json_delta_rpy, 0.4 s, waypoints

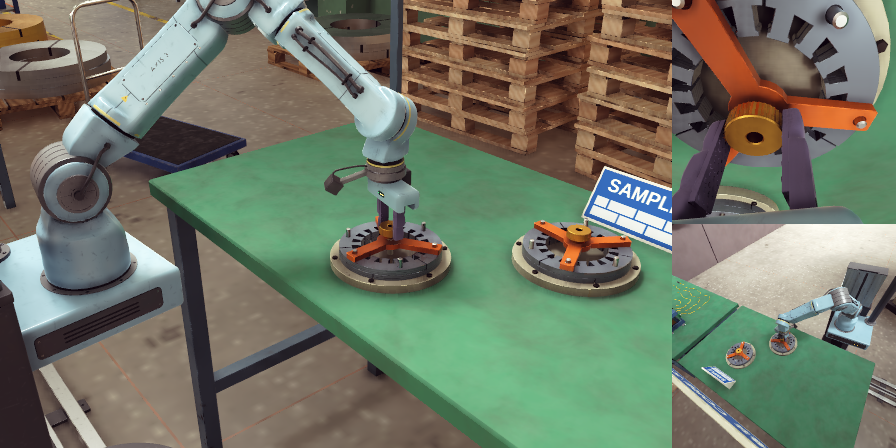R 455 -354 69, 1 0 -100, 27 96 0, 38. Base. Camera -343 -1117 636, 59 66 -46, 74 -68 -2

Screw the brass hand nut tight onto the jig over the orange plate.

{"arm": {"position": {"x": 13.5, "y": -11.2, "z": -0.1}, "rotation": {"roll": 0.1, "pitch": 0.3, "yaw": -51.7}, "grip": 0.39}, "base": {"forward": 0.1, "left": -0.1, "turn_left": 0.0}}
